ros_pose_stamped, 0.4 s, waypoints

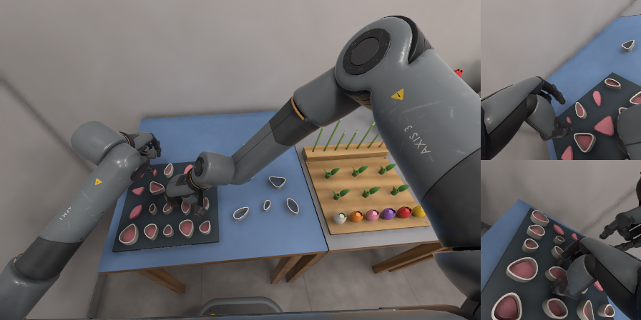R 417 154 33, -1 -1 -100, 28 96 -1, 19, tips 16 22 124, 26 71 125, 6 44 74, -13 40 65. L 521 248 116, 1 0 -100, -100 1 -1, 24, tips 17 -18 123, 26 -75 125, 6 -44 75, -13 -40 67. Base. Head -2 52. Camera 125 -2 618, 61 -2 -79, -3 -100 0
right_pose: {position: {x: 0.4168, y: 0.1537, z: 0.0329}, orientation: {x: -0.140, y: -0.990, z: 0.007, w: 0.002}}
right_gripper: {position: 0.0192}
right_thumb: {thumb_x: 0.0162, thumb_y: 0.0215, thumb_z: 0.1238}
right_index: {index_x: 0.0257, index_y: 0.0708, index_z: 0.1253}
right_middle: {middle_x: 0.0056, middle_y: 0.0436, middle_z: 0.0736}
right_ring: {ring_x: -0.0132, ring_y: 0.0405, ring_z: 0.0652}
left_pose: {position: {x: 0.5206, y: 0.2477, z: 0.1164}, orientation: {x: -0.704, y: 0.710, z: -0.003, w: 0.003}}
left_gripper: {position: 0.0245}
left_thumb: {thumb_x: 0.0170, thumb_y: -0.0182, thumb_z: 0.1234}
left_index: {index_x: 0.0261, index_y: -0.0746, index_z: 0.1247}
left_middle: {middle_x: 0.0056, middle_y: -0.0436, middle_z: 0.0747}
left_ring: {ring_x: -0.0131, ring_y: -0.0403, ring_z: 0.0666}
base: {forward: 0.0000, left: 0.0000, turn_left: 0.000}
head: {pan: -0.030, tilt: 0.909}

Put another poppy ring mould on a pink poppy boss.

right_pose: {position: {x: 0.4169, y: 0.1534, z: 0.0395}, orientation: {x: -0.139, y: -0.990, z: 0.007, w: 0.002}}
right_gripper: {position: 0.0193}
right_thumb: {thumb_x: 0.0163, thumb_y: 0.0212, thumb_z: 0.1238}
right_index: {index_x: 0.0252, index_y: 0.0709, index_z: 0.1253}
right_middle: {middle_x: 0.0056, middle_y: 0.0438, middle_z: 0.0739}
right_ring: {ring_x: -0.0132, ring_y: 0.0404, ring_z: 0.0664}
left_gripper: {position: 0.0244}
left_thumb: {thumb_x: 0.0167, thumb_y: -0.0179, thumb_z: 0.1233}
left_index: {index_x: 0.0260, index_y: -0.0747, index_z: 0.1247}
left_middle: {middle_x: 0.0056, middle_y: -0.0440, middle_z: 0.0744}
left_ring: {ring_x: -0.0131, ring_y: -0.0410, ring_z: 0.0666}
head: {pan: -0.033, tilt: 0.908}
